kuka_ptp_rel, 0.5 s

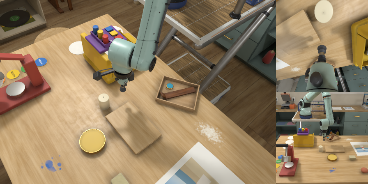R joints -39 52 -6 107 12 21 35, 713 174 95, 0 0 -100, -18 -98 0, 40. Camera 1031 604 797, -41 -44 -80, -78 63 5

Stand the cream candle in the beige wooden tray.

PTP_REL {A1 7.09, A2 2.04, A3 0.39, A4 -8.29, A5 -2.97, A6 6.06, A7 -3.53}
